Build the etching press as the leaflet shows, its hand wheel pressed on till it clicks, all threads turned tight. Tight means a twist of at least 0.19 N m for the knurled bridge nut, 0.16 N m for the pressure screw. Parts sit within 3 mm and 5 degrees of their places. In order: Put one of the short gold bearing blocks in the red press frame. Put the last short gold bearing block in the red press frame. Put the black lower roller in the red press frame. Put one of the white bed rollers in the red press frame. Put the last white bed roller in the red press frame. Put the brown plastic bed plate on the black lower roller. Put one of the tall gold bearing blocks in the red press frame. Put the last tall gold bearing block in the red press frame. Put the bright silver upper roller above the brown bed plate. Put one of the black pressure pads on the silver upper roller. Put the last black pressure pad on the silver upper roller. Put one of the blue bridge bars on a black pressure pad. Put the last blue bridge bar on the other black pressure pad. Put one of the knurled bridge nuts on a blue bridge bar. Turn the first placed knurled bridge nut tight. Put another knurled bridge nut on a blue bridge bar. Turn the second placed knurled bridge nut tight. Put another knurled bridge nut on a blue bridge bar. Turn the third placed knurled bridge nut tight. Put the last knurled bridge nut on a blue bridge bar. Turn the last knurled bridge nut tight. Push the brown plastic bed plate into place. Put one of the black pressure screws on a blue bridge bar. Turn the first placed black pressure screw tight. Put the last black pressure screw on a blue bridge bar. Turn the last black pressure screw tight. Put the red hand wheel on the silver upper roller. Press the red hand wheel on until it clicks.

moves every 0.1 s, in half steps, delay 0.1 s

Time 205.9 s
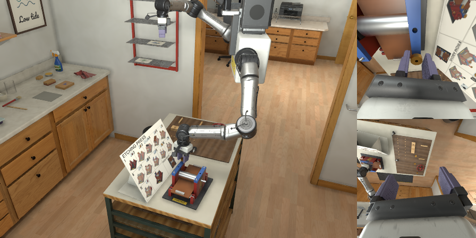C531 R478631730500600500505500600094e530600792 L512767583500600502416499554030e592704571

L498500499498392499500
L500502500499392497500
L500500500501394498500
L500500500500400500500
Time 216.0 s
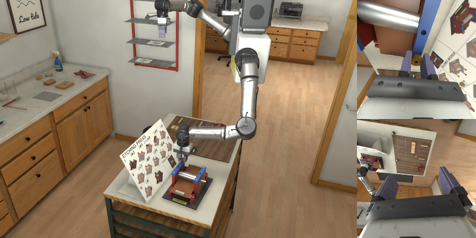C531 R478631730500600500505500600094e530600792 L512767582500600500412500548023e592707573

L502500501500608500500
L502500501500608500500
L502500501500608500500
L502500501499606502500
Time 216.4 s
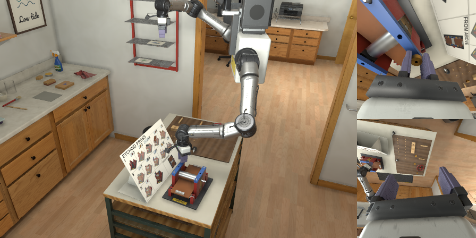C531 R478631730500600500505500600094e530600792 L512767583501600500472500596023e589700568

L502500501499606502500
L502500501497608501500
L503500499498606499500
L503500499498606499500
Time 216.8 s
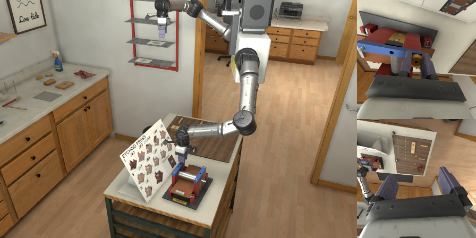C531 R478631730500600500505500600094e530600792 L512767583500600500548500588023e587694564

L503500499497608501500
L503500499497608501500
L503500499497608501500
L501500498497606501500
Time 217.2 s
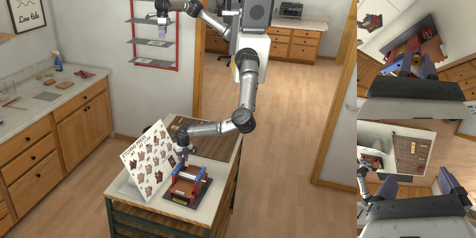C531 R478631731500600500505500600094e530600792 L512767583500600501596500528023e585689562

L501500498497606501500
L501500498499608502500
L501500498499608502500
L500500500499608502500
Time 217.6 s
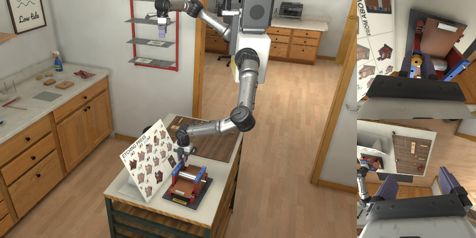C531 R478631731500600500505500600094e530600792 L512767583501600501588500452023e583686561

L500500500499606502500
L500500500499608502500
L500500500499608502500
L498500499499600502510
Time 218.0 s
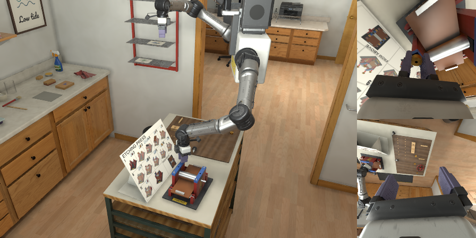C531 R478631730500600500505500600094e530600792 L512767583501600500528500404023e581684560

L500500500499562502507
L499500502499524502500
hold
hold
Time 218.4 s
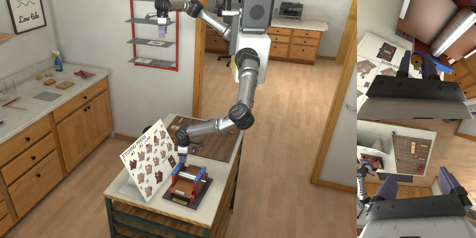C531 R478631730500600500505500600094e530600792 L512767583500600500490500400033e580682560

hold
hold
hold
L498500499502456501500
L500500500502412501500
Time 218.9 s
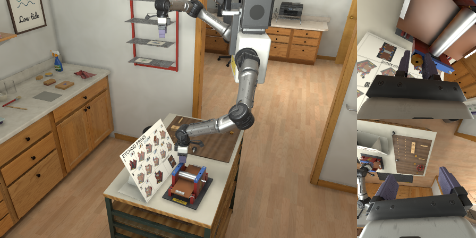C531 R479631730500600500505500600094e530600792 L512767583500600500493500400030e580682560

L500502500501394498500
L500500500501394498500
L500500500500392500500
L501500498500392500500
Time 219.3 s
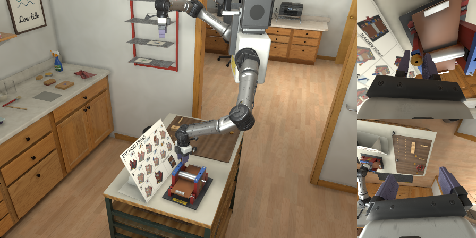C531 R478631731500600500505500600094e530600792 L512767583500600501564500424030e581684560

L500500500500394500500
L500500500500394500500
L500500500502392501500
L500500500502392501500
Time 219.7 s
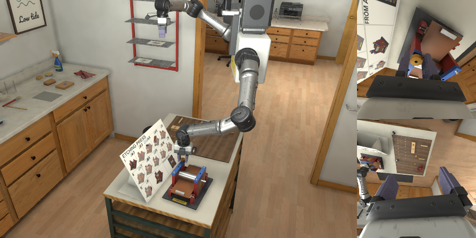C531 R479631730500600500505500600094e530600792 L512767583500600500600500492030e583686561

L500500500500394500500e512522508
L500500500501394498500
L500502500501392498500
L499500497500392500500
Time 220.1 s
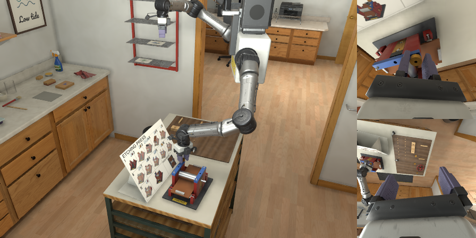C531 R479631731500600500505500600094e530600792 L512767583500600500576500565030e585690563

L500500500500394500500
L500500500500394500500
L500500500500394500500
L500500500502394501500
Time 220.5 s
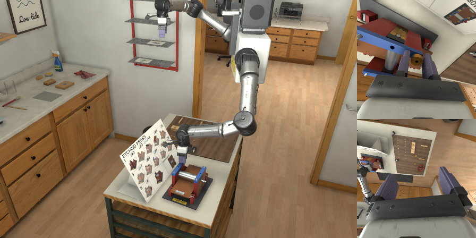C531 R478631730500600500505500600094e530600792 L512767582500600499508501600030e587695565

L500500500502392501500
L500500500500392500500
L502502501500394500500
L500500500500394500500
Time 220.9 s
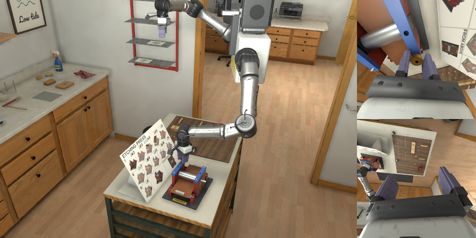C531 R479631730500600500505500600094e530600792 L512767582500600500435500576030e590701568

L500500500500394500500
L500500500500394500500
L500500500502392501500
L500500500502392501500
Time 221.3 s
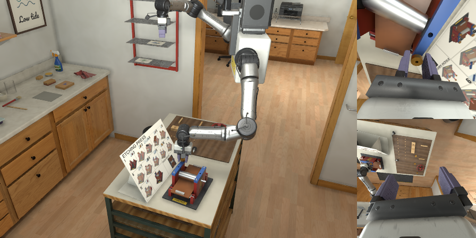C531 R479631730500600500505500600094e530600792 L512767582500600500400500509030e592709574

L500502500501394498500
L500502500501402498500
L499500502500438500500
L502500501498476499500
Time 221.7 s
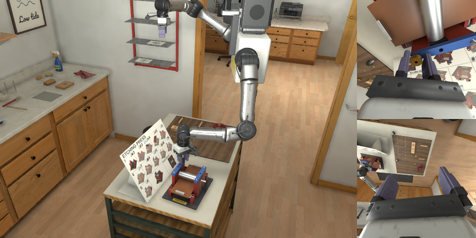C531 R478631731500600500505500600094e530600792 L512767583501600501420501440030e594717583

L500500500498496499500
L500500500500500500470
L500500500
hold
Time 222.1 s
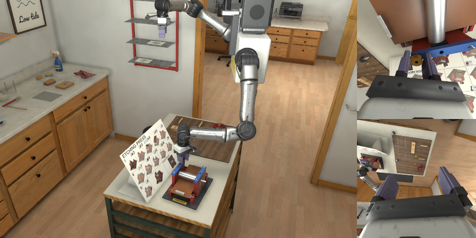C531 R478631730500600500505500600094e530600792 L512767583501600500423501436030e594719584

hold
hold
hold
L499500502500508500500
L499500502500544500500
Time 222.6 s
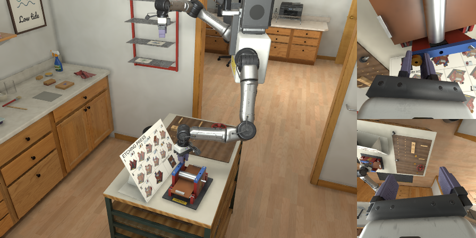C531 R478631730500600500505500600094e530600792 L512767582501600500423501436023e594719584

L499500502500584500500
L499500502500604500500
L499500502500608500500
L501500503499606502500
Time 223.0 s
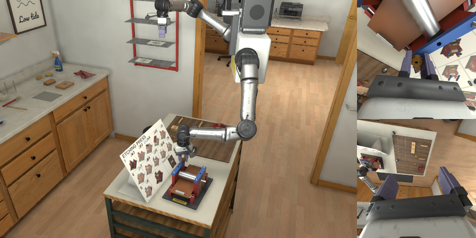C531 R478631730500600500505500600094e530600792 L512767582501600500402501481023e593713579

L501500503499606502500
L501500503500606500500
L501500503498608499500
L503500503498608499500
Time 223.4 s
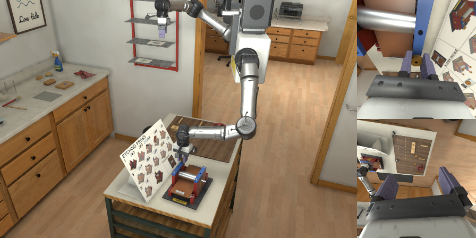C531 R478631730500600500505500600094e530600792 L512768582500600500417500556023e591705571

L504500501498606499500
L504500501498606499500
L504500501498608499500
L504500501498608499500
